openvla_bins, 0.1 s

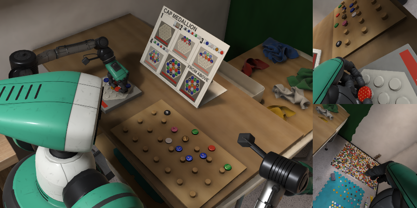R 296 206 775, 0 71 70, 82 -40 41, 96, tips 15 -12 123, 21 106 124, 4 106 125, -13 107 122, -28 104 102. L -171 -62 1521, -2 70 71, -75 -48 45, 13, tips 18 -27 107, 18 -65 109, 6 -45 67, -10 -41 59, -22 -41 54. Base. Camera 1914, 0 -71 -70

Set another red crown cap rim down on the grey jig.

128 128 128 128 128 128 255 128 128 128 128 128 128 128 128 128 128 128 128 128 128 128 128 130 130 128 128 128 0 128 128 128 128 128 128 128 128 128 128 128 128 128 128 128 128 128 128
